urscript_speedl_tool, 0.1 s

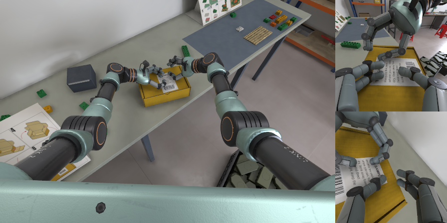R 16 608 595, -70 56 44, 11 -53 84, 22, tips 0 -19 145, 12 20 146, -12 19 147. L -16 618 545, 87 40 27, 29 0 -96, 26, tips 0 23 130, 12 -21 131, -12 -21 130. Base. Head 2 60. Camera 707, 0 87 50, 100 0 0

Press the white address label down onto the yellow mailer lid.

speedl(in_tool([0.034, 0.028, -0.036, 0.00, 0.00, 0.00]), a=5) # right
rq_move(205) # right
set_thumb([0.000, 0.000, 0.000]) # right
set_index([0.000, 0.000, 0.000]) # right
set_middle([0.000, 0.000, 0.000]) # right
speedl(in_tool([0.058, 0.008, -0.014, 0.00, 0.00, 0.00]), a=5) # left
rq_move(202) # left
set_thumb([0.000, 0.000, 0.000]) # left
set_index([0.000, 0.000, 0.000]) # left
set_middle([0.000, 0.000, 0.000]) # left
set_base([0.000, 0.000, 0.00])
set_head([0.00, 0.00])
